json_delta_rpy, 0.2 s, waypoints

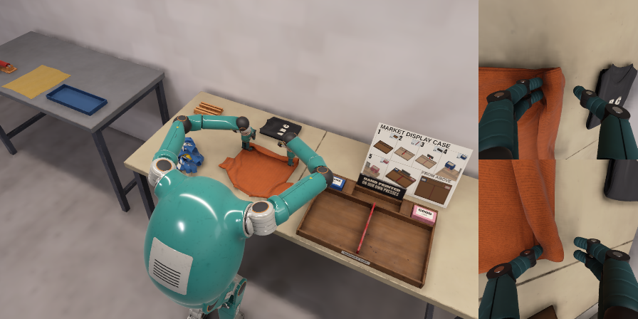R 683 -139 839, 44 0 -90, 90 2 44, 48, tips 0 -33 146, 12 32 146, -12 32 147. L 677 122 840, 44 0 -90, 90 0 44, 47, tips 0 32 145, 12 -32 146, -12 -32 147. Base. Camera -626 -549 2176, 61 35 -71, 49 -87 -1

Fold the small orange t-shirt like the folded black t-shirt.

{"right": {"position": {"x": 7.7, "y": 0.0, "z": 0.1}, "rotation": {"roll": 0.0, "pitch": -1.2, "yaw": 0.0}, "thumb": {"thumb_x": 0.0, "thumb_y": 0.0, "thumb_z": 0.2}, "index": {"index_x": 0.0, "index_y": -0.5, "index_z": 0.4}, "middle": {"middle_x": 0.0, "middle_y": 0.1, "middle_z": -0.1}}, "left": {"position": {"x": 8.7, "y": 0.0, "z": 0.1}, "rotation": {"roll": 0.0, "pitch": -1.2, "yaw": 0.0}, "thumb": {"thumb_x": 0.0, "thumb_y": 0.1, "thumb_z": 0.0}, "middle": {"middle_x": 0.0, "middle_y": -0.1, "middle_z": -0.1}}, "base": {"forward": 0.0, "left": -0.1, "turn_left": 0.0}}
